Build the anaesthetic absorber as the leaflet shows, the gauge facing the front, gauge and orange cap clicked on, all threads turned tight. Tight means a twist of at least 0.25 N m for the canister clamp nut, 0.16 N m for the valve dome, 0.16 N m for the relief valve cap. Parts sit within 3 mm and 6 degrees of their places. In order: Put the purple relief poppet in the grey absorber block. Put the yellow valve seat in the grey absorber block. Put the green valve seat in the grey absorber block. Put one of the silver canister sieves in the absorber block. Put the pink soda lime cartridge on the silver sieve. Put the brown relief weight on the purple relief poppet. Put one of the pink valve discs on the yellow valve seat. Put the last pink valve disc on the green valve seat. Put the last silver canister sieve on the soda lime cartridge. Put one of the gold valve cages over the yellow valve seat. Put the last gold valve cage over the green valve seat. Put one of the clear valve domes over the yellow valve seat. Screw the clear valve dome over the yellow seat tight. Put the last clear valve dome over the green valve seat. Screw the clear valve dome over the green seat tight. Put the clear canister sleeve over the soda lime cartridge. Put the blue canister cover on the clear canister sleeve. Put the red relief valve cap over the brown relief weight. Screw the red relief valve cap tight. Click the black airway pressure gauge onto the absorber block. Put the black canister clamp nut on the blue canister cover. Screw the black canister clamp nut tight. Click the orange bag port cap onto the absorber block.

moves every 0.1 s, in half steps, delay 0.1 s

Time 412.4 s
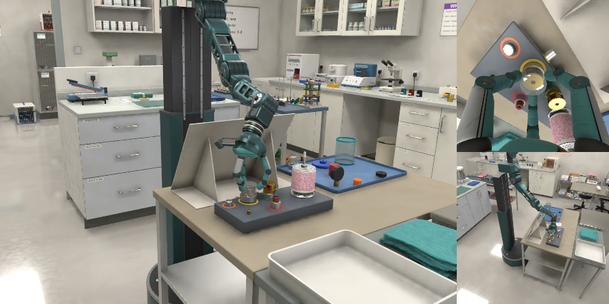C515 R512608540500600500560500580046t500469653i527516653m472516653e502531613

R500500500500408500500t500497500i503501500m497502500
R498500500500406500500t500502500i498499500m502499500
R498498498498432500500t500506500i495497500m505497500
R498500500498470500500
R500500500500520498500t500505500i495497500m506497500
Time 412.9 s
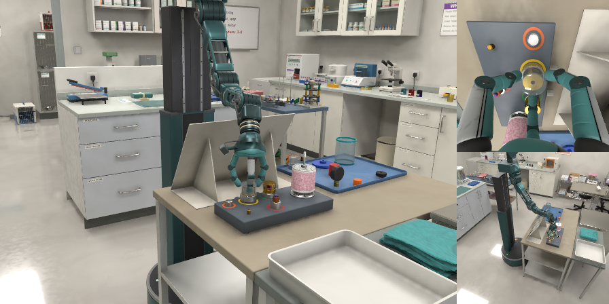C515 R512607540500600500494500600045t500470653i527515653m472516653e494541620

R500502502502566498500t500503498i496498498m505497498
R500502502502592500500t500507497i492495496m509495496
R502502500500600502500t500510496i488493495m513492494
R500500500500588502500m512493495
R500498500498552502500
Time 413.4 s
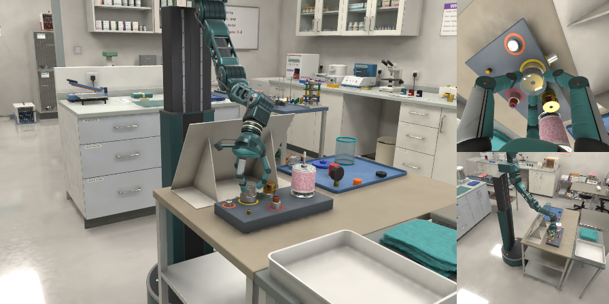C515 R512608540500600500556499583042t500472652i525515652m473515653e500535616

hold
hold
Rt500508497i490494496m511494496
R500500500500494500500t500504499i495497499m505497499
R502500500500464498500t500499500i501500500m499500500
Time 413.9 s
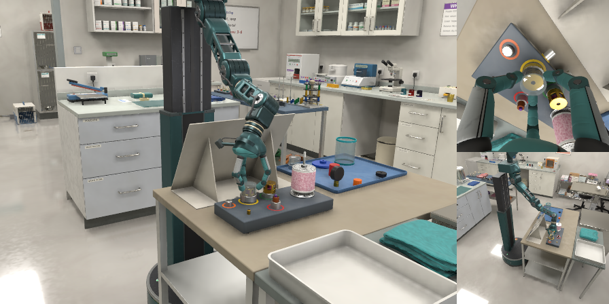C515 R512608540500600500567500574042t500472652i525515652m473515653e502530612

R502500500502432498500
R500500500500412500500t500498500i501501500m498501500
R500500500500406500500t500498500i502501500m498501500
R500500500498414500500t500501499i498499499m502499499
R498500498498450500500t500506498i494496498m507496498
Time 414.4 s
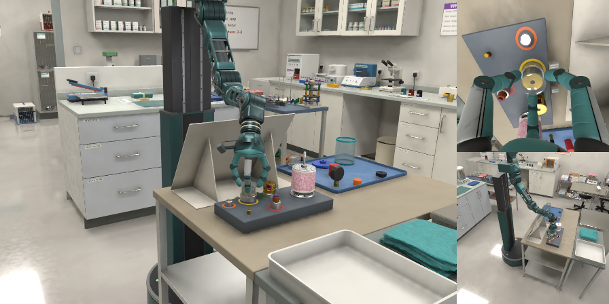C515 R512607540500600501506499600048t500468653i528516653m471517653e496540619

R498500500500496500500t500509497i489494496m511494496
R500500500502546500500t500510497i488493496m512493496
R500500500500580500500
R500500500500596500500
R500500500500600500500t500508498i490494497m510494497
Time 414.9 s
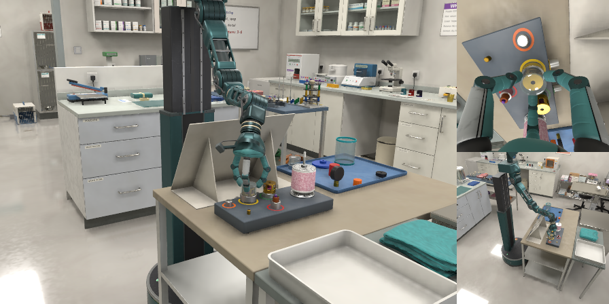C515 R512608540500600500532499595042t500471652i525515652m473515652e497539619

R500500500500572502500t500503499i496498499m505497499
Rt500499500i501500500m499500500
R500500500500482500500
R500500500500440500500t500498500i501501500m498501500
R500500500500416500500t500498500i501501500m498501500
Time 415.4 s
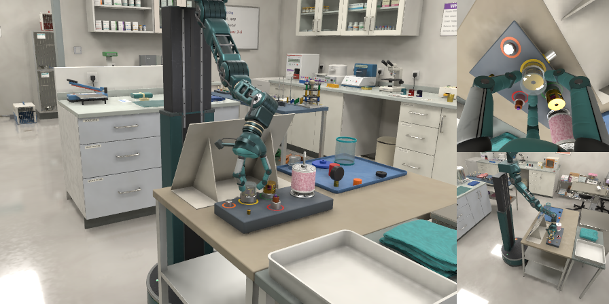C515 R512608540500600501558499582046t500470652i527516652m472516652e502531613

R500500500500406500500t500497500i503502500m497502500
R500500500498408498500t500501500i498499500m502499500
R500500498498438498500t500504500i496497500m504497500
R498500498500480500500
R498500500500532500500t500504500i499500500m504497500
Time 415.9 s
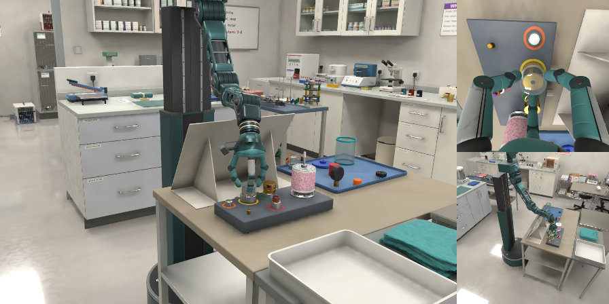C515 R512608540500600500493500600045t500470652i527515653m472516653e494541621

R500500502500572500500t500501500i497498499m504498499
R500500500500594500500t500505498i492496497m508495497
R500500500500600502500t500508497i488493495m512493495
R500500500500584502500t500505499i494496498m507496498
R500498500500544500500t500500501i500500501m500500501
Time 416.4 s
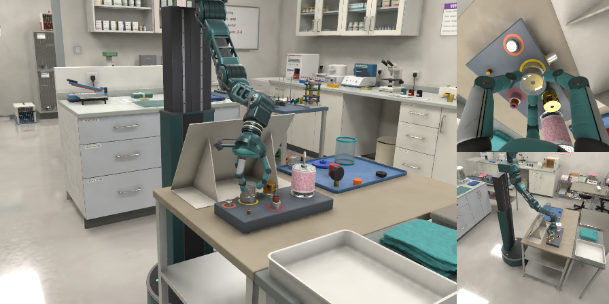C515 R512608540500600500558500581043t500471652i525515652m473515652e500535615

R500498500500496500500t500498501i502501501m498501501
R500500500500450500500t500497500i502501500m498501500
R500502500500422500500t500497500i502501500m498501500
R500500500500410500500t500497500i503502500m497502500
R500500500500406500500t500499500i501500500m500500499
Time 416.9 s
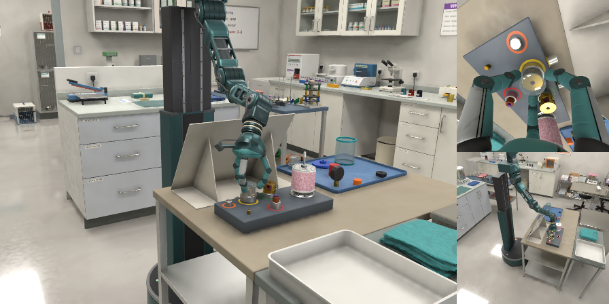C515 R512608540500600501533499594049t500468653i528516653m471517653e499537617

R500500498498428500500t500506499i494497499m506496499
R498500498498466500500m506497499
R498500500500516498500t500506500
R498500502502562500500t500502500m503498499
R500500502502590500500t500505498i493496497m508496497
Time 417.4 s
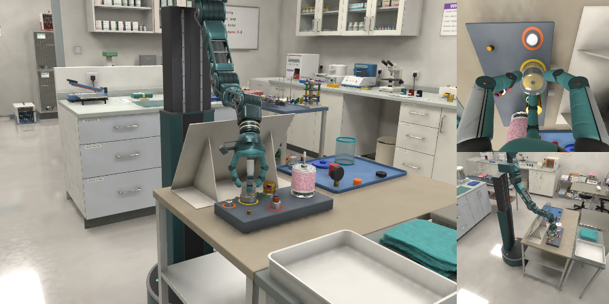C515 R512608540500600500505500600044t500471653i526515653m473516653e495541620

R500502500500598500500t500509496i489494495m512493495
R500500500498592502500t500507498i491495497m509495497
R500498500500556502500t500501500i498499500m502499500
R500498500500512500500t500498501i501501501m499501501
R500500500500466500500t500497500i502501500m498501500
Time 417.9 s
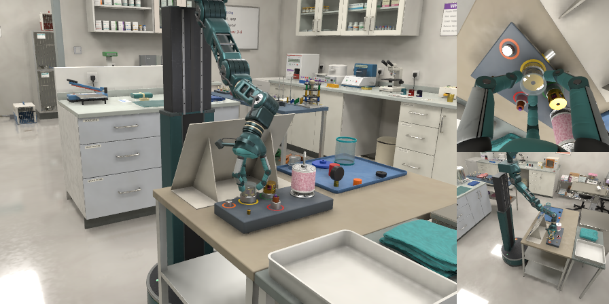C515 R512608540500600500567500574044t500471653i526515653m473516653e502530612

R500500500500432500500t500497500i502501500m498501500
R500500500500414500500t500497500i502501500m497502500
R500500500500406498500t500494500i505503500m495503500
R500500498498414500500t500505499i495497499m505497499
R498498498498450500500m505497499
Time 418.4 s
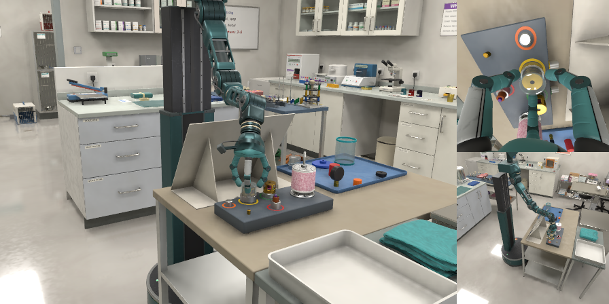C515 R512608540500600501506499600054t500465653i530517653m469518653e496540619

R500500500500496500500t500506499i494497499
R500502500500546500500t500502500i499500500m501500500
R500500502500580500500t500503499i495497498m505497498
R500500500500596500500t500506498i491495497m509495497
R500502500500600500500t500508497i489494496m511494496
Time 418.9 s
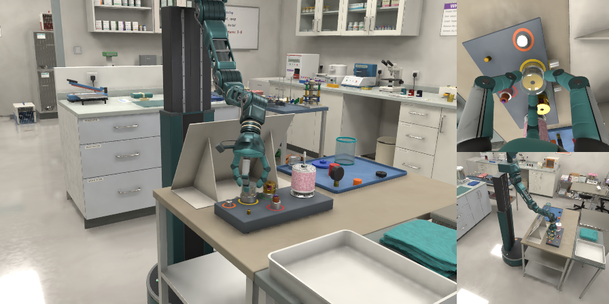C515 R512608540500600500523500597045t500470653i526515653m472516653e497539619

R500500500500572502500t500503499i496497499m505497499
R500498500500532502500t500499500i501501500m499501500
R500498500500484500500t500498500i502501500m498501500
R500500500500442500500t500497500i502501500m497501500
R500500500500418500500t500497500i502501500m497502500
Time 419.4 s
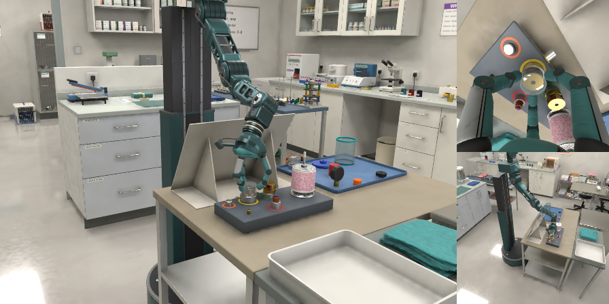C515 R512608540500600500558500581047t500469652i527516653m472516652e502531613

R500500500500408498500t500496500i504502500m496502500
R500500500500408498500t500501500i498499500m501499500
R498500498498436500500t500504500i495497500m505497500
R498500498i495497500m509495500
R500500500500526500500t500504500i495497500m504498500
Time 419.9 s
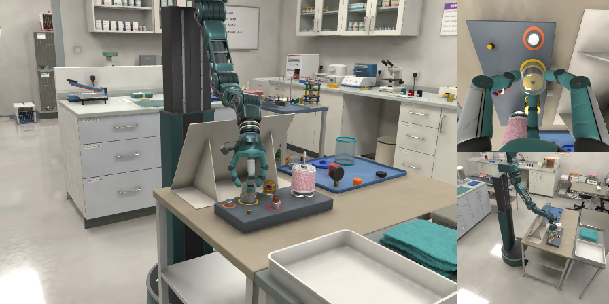C515 R512608540500600500493500600046t500469652i527515653m472516652e494541620

R500500502500570500500t500502500i500500499m499500500
R500502500500592500500t500503499i494497498m504498498
R502502500500600500500t500506498i490494496m509495496
R502500500500586502500t500504499i494496498m506496498
R500498498500548502500t500500501i499500500m500500501
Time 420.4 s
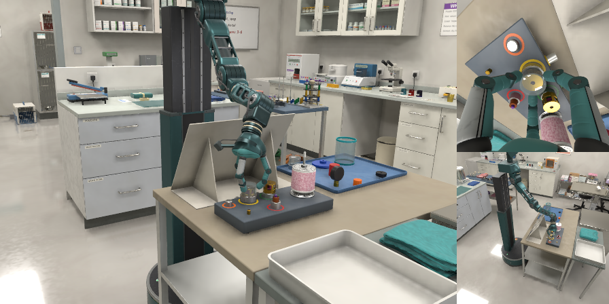C515 R512608540500600500557500582043t500471652i525515653m473516652e500535616

R500498498500502500500t500498501i502501501m498501501
R500500500500458498500t500497500i502501500m498501500
R500500500500426500500t500497500i502501500m497502500
R500500500500412500500t500497500i502501500m497502500
R500500500500406500500t500496500i504502500m497502500
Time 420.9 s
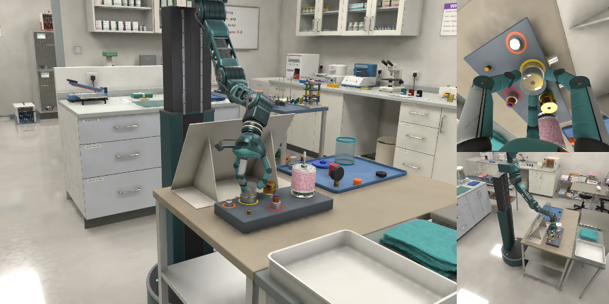C515 R512608540500600500536500593049t500468653i528516653m470517653e499536617

R500500500498422500500t500506500i494497500m505497500
R498500498498458500500t500506499i494497499m505497499
R498500500500506500500
R500502500502554500500t500501500i499499499m502499500
R500502500500586500500t500504499i494497498m505497499
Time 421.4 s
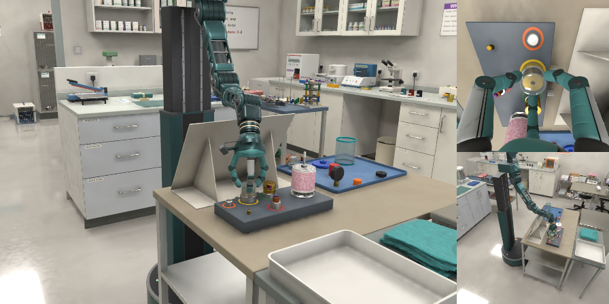C515 R512608540500600500502500600045t500470653i526515653m472516653e494541620

R500500500500598500500t500508497i490494496m509495497
R500500500500596500500m509495497
R500498500500564502500t500502499i497498499m503498499
R502498500498522502500t500498500i501501500m499501500
R502498500500474500500t500497500i502501500m498501500
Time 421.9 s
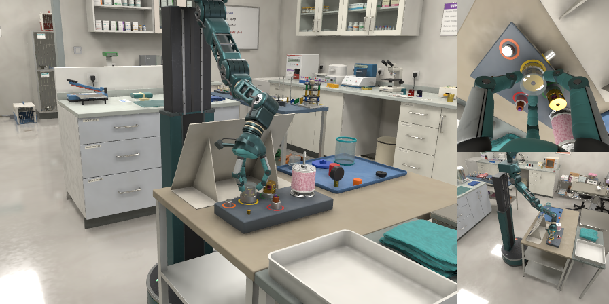C515 R512608540500600500567500574044t500471652i526515653m473516652e502530612

R500500500500436498500t500497500i502501500m497502500
R498500500500416498500t500497500i502501500m497502500
R498500500500408500500t500495500i504502500m496502500
R500500498498410500500t500503500i497498500m503498500
R500500498498442500500i495497500
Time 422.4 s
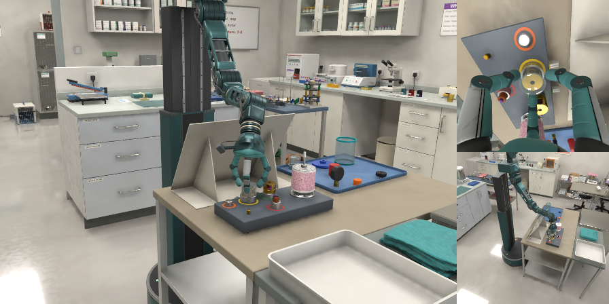C515 R512608540500600501509499600053t500465652i530517653m469518653e496539619

Rm509495500
Rt500505500i498499500m505497500
Rt500501500i498499499m501499500
Rt500503499i493496497m505497498
Rt500506497i488493495m509495496
R498502500500506500500t500509497i486492495m512493495
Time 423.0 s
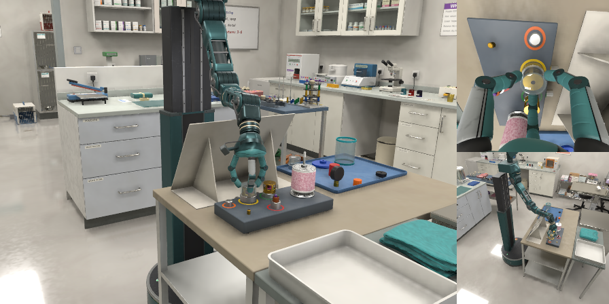C515 R512608540500600500493500600044t500470653i527515653m473516653e494541620

R500500500500538500500
R500500502502574500500
R500500500500596500500i488493495
R500500500500602502500
R500500500500580502500t500504499i494496498m506497498
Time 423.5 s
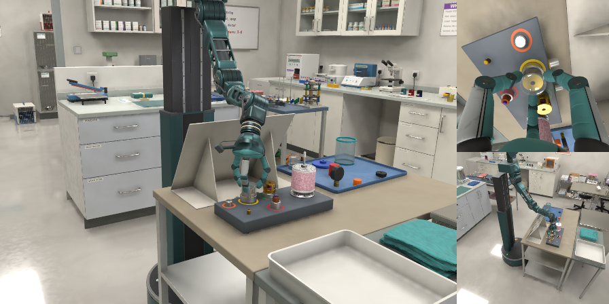C515 R512608540501600501528499596042t500471652i525515653m474515653e498537617

R500500500500540500500t500499500i499500500m500500501
R502500500500490500500i501500500m499500500
R500500500500444500500t500498500i501501500m499501500
R500500500500416500500t500498500i501501500m498501500
R500500500500406500500t500497500i502501500m498501500
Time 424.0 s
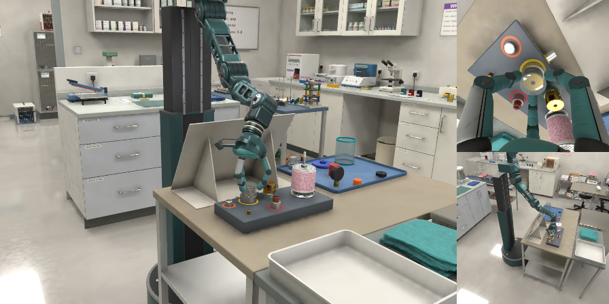C515 R512608540500600501559500580045t500470652i527516653m472516653e500534615

R500500500500406498500t500499500i498499499m502499499
R498500498498434500500i495497499m505497499
R498500498498474500500
R500500500500526500500i499500500m501500500
R500500500500570500500t500504499i495497498m505497498
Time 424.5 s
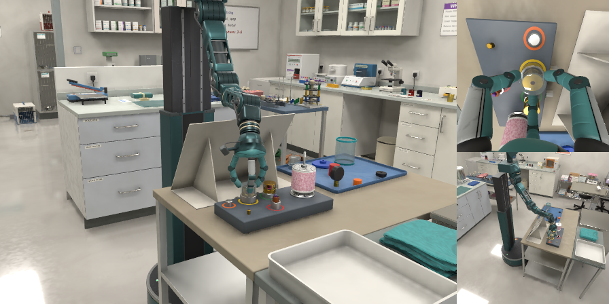C515 R512608540500600500493500600046t500468652i526515653m473516653e494541620

R502500498500592500500t500507498i491495497m509495497
R502500498500600500500t500509497i489494495m512493495
R500498498498586502500t500504499i494497498m506496498
R500498496498548502500t500499500i499500500m501500500
R500498496500502500500t500498500i501501500m498501500
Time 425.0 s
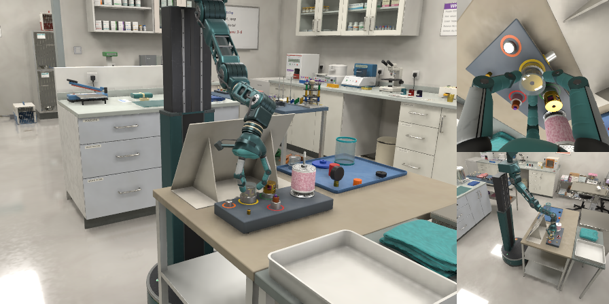C515 R512608540500600500562500578043t500470652i525514652m474515652e502532613

R500498498502454500500t500497500i502501500m498501500
R498500500500420500500t500497500i501501500m497502500
R498500500500406500500t500496500i502501500m497502500
R498500500500404500500t500499500i499500500m500500501
R498500500498428500500t500506500i496497500m504498500
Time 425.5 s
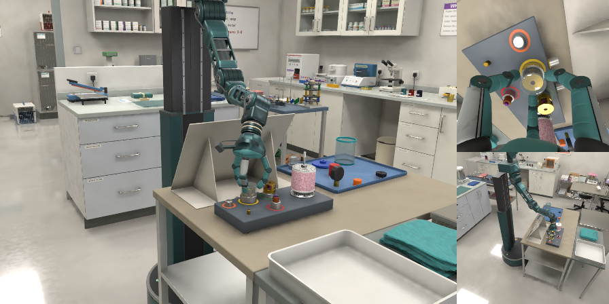C515 R512608540500600501525499597050t500465652i528516653m471517652e497539619

R498500500498466500500t500510501
R500500500500516500500t500506501i496497500m505497500
R500500500502562500500t500499500i498499499m502499499
R500502502502590500500t500502498i493496497m507496497
R500502500500600500500t500506497i490494496m511494496
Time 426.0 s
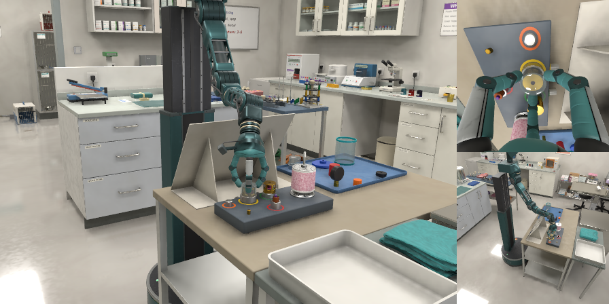C515 R512608540500600501513499599045t500470653i526515653m472516653e496540620

R500500498498592502500t500506498i492496497m508495497
R500498498498556502500t500501500i498499500m502499500
R500498498500512500500t500498501i501501501m499501501
R500498498500462500500t500497501i502501501m498501501
R500500498500426500500t500497500i502501500m497501500
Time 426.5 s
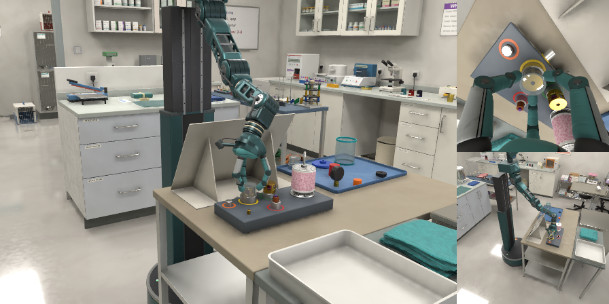C515 R512608540500600500566500575045t500469652i526515653m473516653e502530612

R500502500500408500500t500497500i502501500m497502500
R500500500500404498500t500496500i504503500m496502500
R500500500500420498500t500506499i494497499m506497499
R498498498498458500500t500506499i494497499m506497499
R498500498498506500500
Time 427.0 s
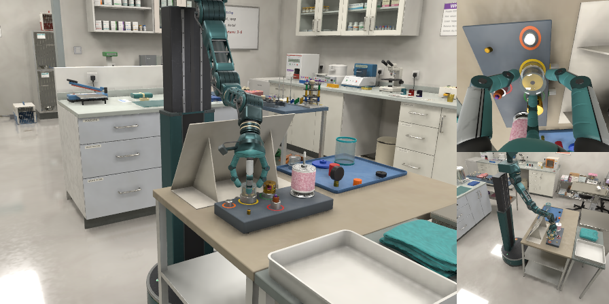C515 R512608540500600501498499600052t500466653i529517653m470518653e495541620

R500502500500554500500t500499500i498499499m501499499
R500500500502584500500t500503499i495497498m506497498
R500500500500596500500t500507498i491495496m510494496
R500500500500596502500t500508497i490494496m511494496
R500498498500566502500t500502499i496498499m504498499
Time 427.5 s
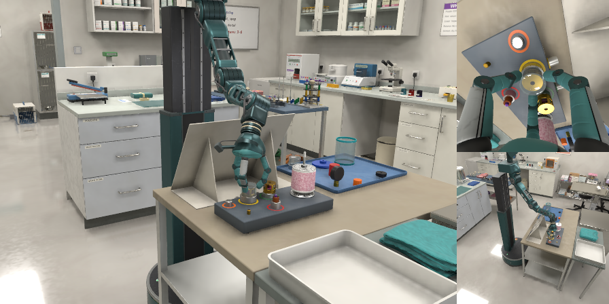C515 R512608540501600501543499590043t500470652i525515652m473516652e499536617

R500498498t500498500i501501500m499501500
R500498498500474500500t500497500i502501500m498501500
R500500500500432500500t500497500i502501500m498501500
R500500502500410498500t500497500i502501500m497502500
R500500500500406498500t500497500i503501500
